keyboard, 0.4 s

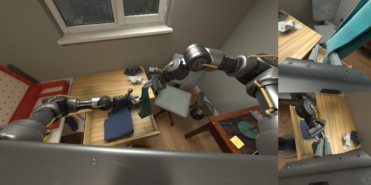R 42 432 360, -61 77 21, -18 -38 91, 4. L 1 635 392, 63 58 51, 63 0 -78, 35. Base. Head 3 54. Camera 1002, 0 81 58, 100 0 0

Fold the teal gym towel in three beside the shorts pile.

R> z2 L> d3 f2 w2
